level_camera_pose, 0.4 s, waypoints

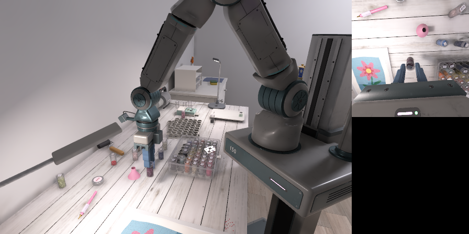R -89 401 600, 0 100 0, 27 0 96, 26. Base. Camera 1276, 0 37 93, 100 0 0
R478600400500600500527500596026 B500500500

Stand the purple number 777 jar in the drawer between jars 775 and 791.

R502597432500600500527500596022
